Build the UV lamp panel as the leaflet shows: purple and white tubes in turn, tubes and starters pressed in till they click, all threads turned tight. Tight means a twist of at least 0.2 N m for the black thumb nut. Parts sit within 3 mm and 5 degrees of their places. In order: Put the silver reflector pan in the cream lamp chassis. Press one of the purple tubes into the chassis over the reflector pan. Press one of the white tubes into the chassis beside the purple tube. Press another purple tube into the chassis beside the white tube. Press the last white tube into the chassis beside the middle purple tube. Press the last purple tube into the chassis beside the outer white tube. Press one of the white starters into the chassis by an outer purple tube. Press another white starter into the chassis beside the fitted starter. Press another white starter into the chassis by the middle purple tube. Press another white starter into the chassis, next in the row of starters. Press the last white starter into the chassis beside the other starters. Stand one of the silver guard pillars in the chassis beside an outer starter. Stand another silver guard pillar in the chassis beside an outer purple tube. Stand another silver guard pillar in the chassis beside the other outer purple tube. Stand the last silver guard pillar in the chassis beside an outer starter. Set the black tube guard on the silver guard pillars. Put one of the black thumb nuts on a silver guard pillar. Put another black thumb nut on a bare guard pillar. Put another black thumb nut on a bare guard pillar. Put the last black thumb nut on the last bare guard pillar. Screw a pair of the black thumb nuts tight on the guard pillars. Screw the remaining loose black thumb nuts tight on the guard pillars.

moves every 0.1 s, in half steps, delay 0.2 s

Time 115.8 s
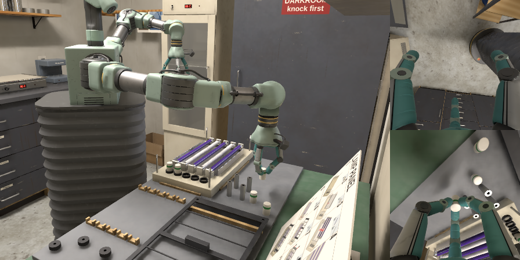C518 R551602476501600500401501516014t500486646i513508645m486508646e483536447 L475557671500600500519500402142t500582647i571459647m429459647e408486691

R349488532500508502500
R347496532500508502500
R348502534500506502500
R357510532502506501500
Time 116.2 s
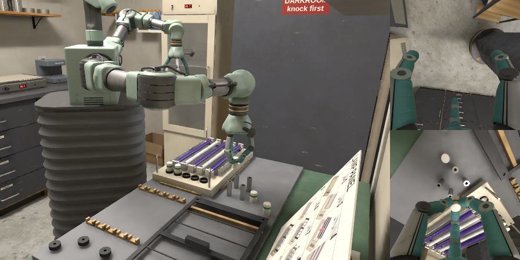C518 R527598481501600499402501520014t500486646i513508645m486508646e470536435 L475557671500600500519500402142t500582647i571459647m429459647e408486691

R369518529502506501500
R394528522502506501500
R420534518500504502500
R449536511
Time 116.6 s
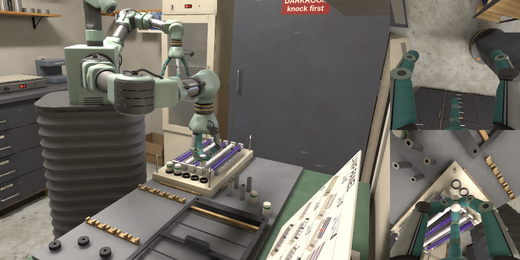C518 R502600486501600500403501524014t500486646i513508645m486508646e460538429 L475557671500600500519500402142t500582647i571459647m429459647e408486691

R471532507
R488520501
hold
hold
